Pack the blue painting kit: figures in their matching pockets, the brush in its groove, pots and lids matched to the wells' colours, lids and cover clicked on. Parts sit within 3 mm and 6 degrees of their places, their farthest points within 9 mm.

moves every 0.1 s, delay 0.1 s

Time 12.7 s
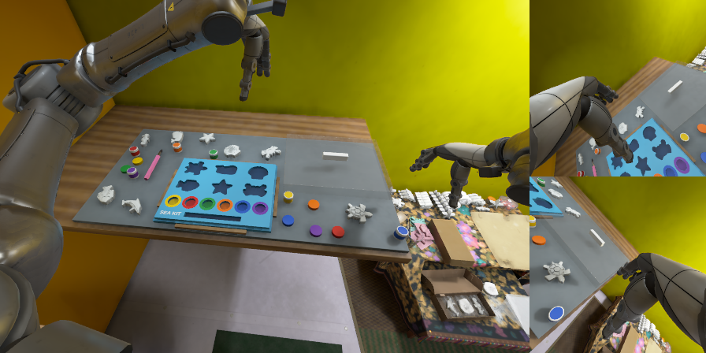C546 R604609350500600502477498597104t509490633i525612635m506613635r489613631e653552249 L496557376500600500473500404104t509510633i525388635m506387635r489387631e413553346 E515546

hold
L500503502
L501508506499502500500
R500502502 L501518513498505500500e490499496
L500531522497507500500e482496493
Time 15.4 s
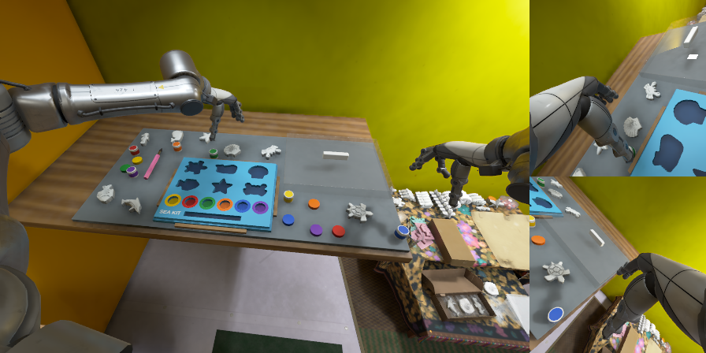C546 R604608350500600503477497597104t509490633i526612635m506613635r488543586e653552249 L472608409502600502442503418104t509510633i525388635m506387635r489387631e390553333 E515546

hold
Rr500500496
hold
Lr500504501
Lr499525499
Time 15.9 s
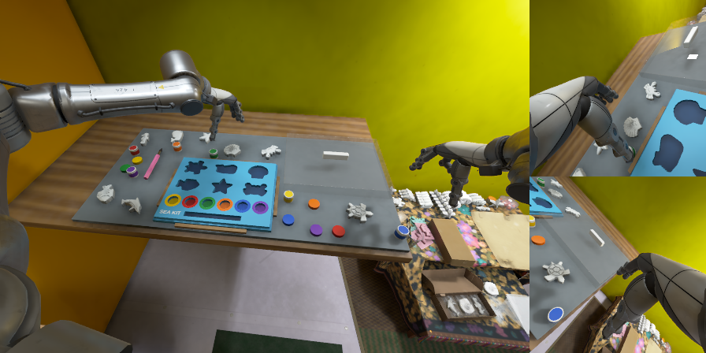C546 R604608350500600503477497597104t509490633i526612635m506613635r489543571e653552249 L472608409502600502442503418104t509510633i525388635m506387635r489388632e390553333 E515546

Li501500500r499561478
Lr500563450
Lr502539445
Lr502510463
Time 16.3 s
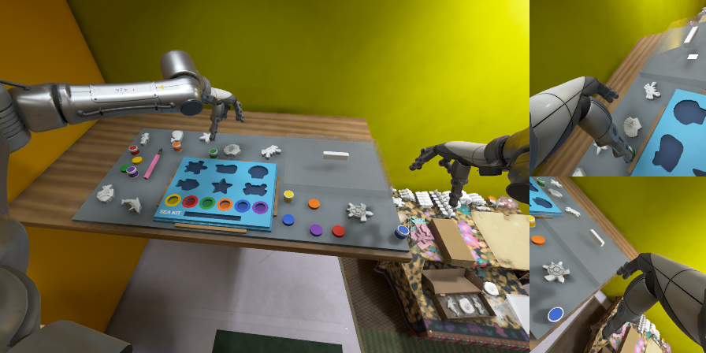C546 R604608350500600503477497597104t509490633i526612635m506613635r489543571e653552249 L472608409502600502442503418104t509510633i526388635m506387635r489457586e390553333 E515546

Lr501501489
Lr500500495
L500504503t501496501i500503501m500502500
L500512507t501492501i500507501m500506500
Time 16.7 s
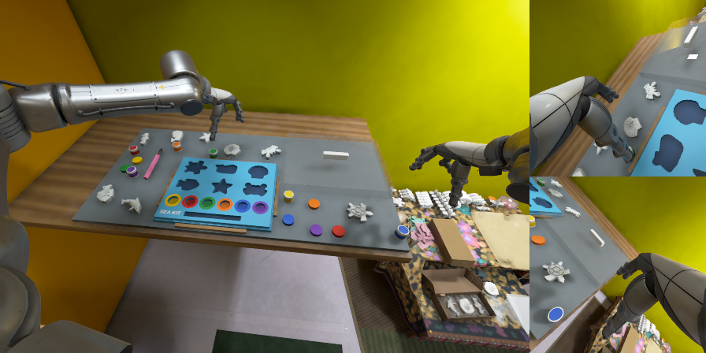C546 R604608350500600503477497597104t509490633i526612635m506613635r489543571e653552249 L472608409502600502442503418104t509509633i526388635m506388635r489457572e390553333 E515546

L500522512t502490500i500510500m500509500
L499531517500499501500t502490500i500510500m500511500
L499534518t501495500m500505500
L499532516t500495500i500501500m500504500
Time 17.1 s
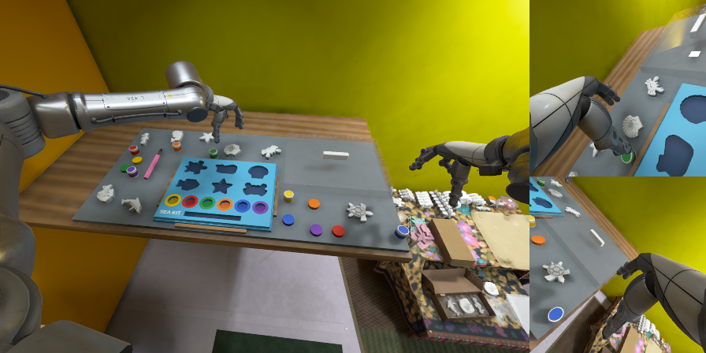C546 R604608350500600503477498597104t509490633i526612635m506613635r489543571e653552249 L472619415501600502443502418082t511497634i526400636m506399635r489457571e394559335 E515546

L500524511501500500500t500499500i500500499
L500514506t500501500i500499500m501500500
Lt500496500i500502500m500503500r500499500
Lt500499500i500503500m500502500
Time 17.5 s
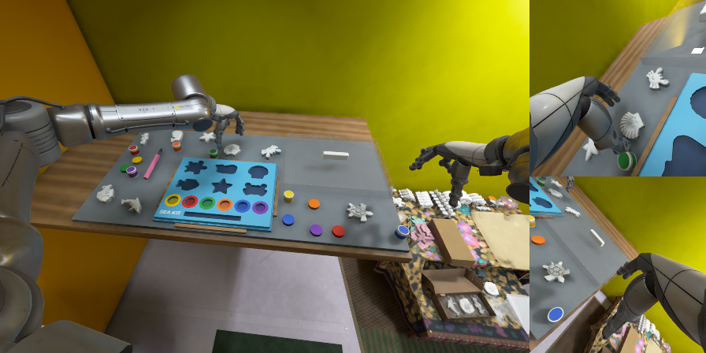C546 R604608350500600503477497597104t509490633i526612635m506613635r489543571e653552249 L472625417501600502443503418080t511496634i526400636m507400635r489457571e396563336 E515546

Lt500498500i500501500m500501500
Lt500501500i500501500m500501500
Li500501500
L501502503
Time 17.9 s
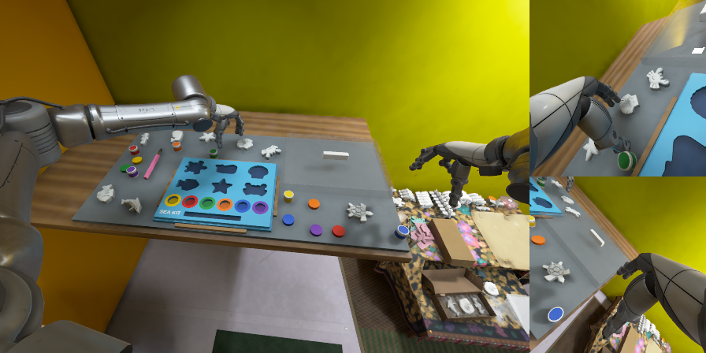C546 R604608350500600503477498597104t509490633i526612635m506613635r489543571e653552249 L472625417501600503443503418076t511494634i526403635m507402635r489456571e396563336 E515546

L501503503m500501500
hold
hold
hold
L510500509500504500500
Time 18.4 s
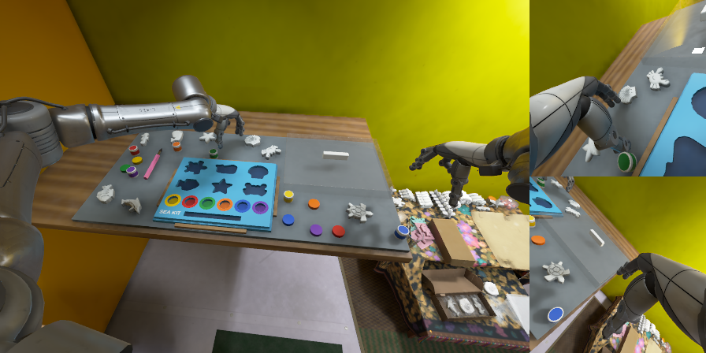C546 R604608350500600503477497597104t509490633i526612635m506613635r489543571e653552249 L472625418501600503443503418075t511495634i526403635m507403635r489456571e396563336 E515546

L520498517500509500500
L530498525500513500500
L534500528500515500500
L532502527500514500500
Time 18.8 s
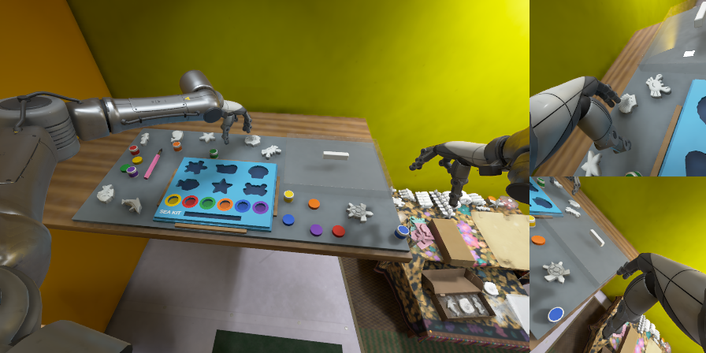C546 R604608350500600503477498597104t509490633i526612635m506613635r489543571e653552249 L481624425502600502432503427075t511495634i526403635m507403635r489456571e409563344 E515546

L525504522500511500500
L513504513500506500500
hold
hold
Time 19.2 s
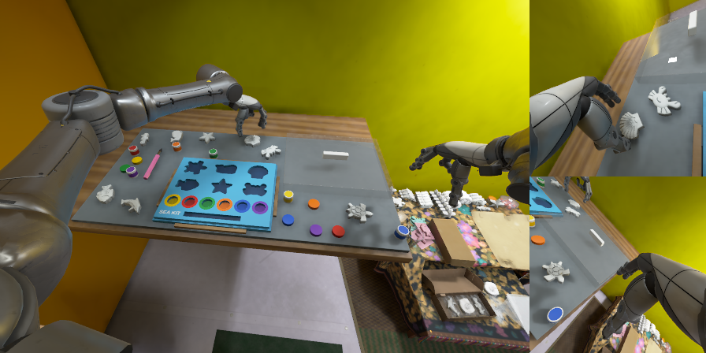C546 R604608350500600502477498597104t509490633i526612635m506613635r489543571e653552249 L490625431502600501423502437075t511495634i526403635m507403635r489456571e420564347 E515546

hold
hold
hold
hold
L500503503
